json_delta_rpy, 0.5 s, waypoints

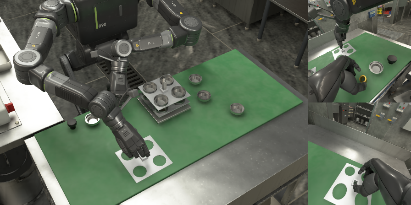R 672 -195 68, 0 35 -94, 100 1 0, 20, tips 15 22 125, 16 72 125, 6 43 75, -10 40 66, -21 39 60. L 418 -196 66, -10 -36 -93, -96 26 0, 23, tips 15 -20 124, 15 -73 125, 6 -43 74, -10 -40 66, -22 -38 59. Base. Camera 1326 -574 1079, -58 38 -72, 54 84 1

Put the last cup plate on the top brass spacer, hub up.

{"right": {"position": {"x": 0.1, "y": -0.4, "z": -0.4}, "thumb": {"thumb_x": -0.1, "thumb_y": 0.5, "thumb_z": 0.0}, "index": {"index_x": -0.1, "index_y": 0.1, "index_z": 0.0}, "middle": {"middle_x": -0.1, "middle_y": 0.1, "middle_z": 0.4}, "ring": {"ring_x": 0.8, "ring_y": 0.2, "ring_z": -0.5}, "little": {"little_x": 0.5, "little_y": -0.1, "little_z": -0.4}}, "left": {"position": {"x": 0.7, "y": -0.3, "z": -30.1}, "rotation": {"roll": 0.0, "pitch": 0.0, "yaw": 0.1}, "grip": 0.23, "thumb": {"thumb_x": 0.1, "thumb_y": -1.5, "thumb_z": 0.0}, "index": {"index_x": -0.1, "index_y": 0.0, "index_z": 0.0}, "middle": {"middle_x": 0.0, "middle_y": 0.0, "middle_z": 0.4}, "ring": {"ring_x": 0.0, "ring_y": -0.1, "ring_z": 0.2}, "little": {"little_x": 0.3, "little_y": 0.0, "little_z": 0.0}}, "base": {"forward": 0.0, "left": 0.1, "turn_left": 0.0}}
